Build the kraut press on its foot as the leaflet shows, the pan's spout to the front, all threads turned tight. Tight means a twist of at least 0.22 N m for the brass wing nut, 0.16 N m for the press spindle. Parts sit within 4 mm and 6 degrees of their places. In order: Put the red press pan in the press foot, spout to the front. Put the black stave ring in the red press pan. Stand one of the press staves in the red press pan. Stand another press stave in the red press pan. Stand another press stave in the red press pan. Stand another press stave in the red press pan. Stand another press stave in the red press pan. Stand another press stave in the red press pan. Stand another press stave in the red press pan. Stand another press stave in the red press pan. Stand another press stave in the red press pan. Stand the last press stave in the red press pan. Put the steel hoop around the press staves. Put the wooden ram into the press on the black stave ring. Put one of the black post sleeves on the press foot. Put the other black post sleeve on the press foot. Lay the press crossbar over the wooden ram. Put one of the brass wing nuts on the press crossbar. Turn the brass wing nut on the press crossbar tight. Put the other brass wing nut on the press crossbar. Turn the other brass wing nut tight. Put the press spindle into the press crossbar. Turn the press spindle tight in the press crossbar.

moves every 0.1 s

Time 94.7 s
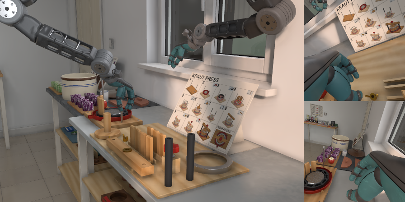C513 R525540612455589506471480593020t515529624i523564625m506564626r490540566e603490512 L473578547500600501438501422028t515474624i523432626m506431626r490460566e379485519

L516501464499519500500
L516501463500520500500e502504506
L515503467500519500500
L512506472500516500500
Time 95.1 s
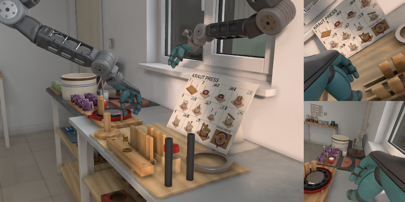C513 R525540612455589506471480593020t515529624i523564625m506564626r490540566e603490512 L480579532500600501418500442028t515474624i523432626m506431626r490460566e380487520

L508510481499510500500
L504515490499505500500
L502513497
hold
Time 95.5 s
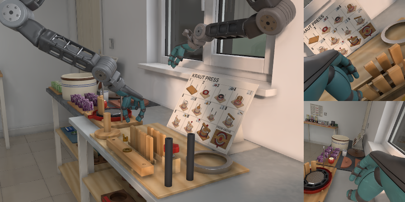C513 R525540612455589506471480593020t515529624i523564625m506564626r490540566e603490512 L483584527500600500413500451028t515474624i523432626m506431626r490460566e383489520

hold
L500500500
hold
L499505499
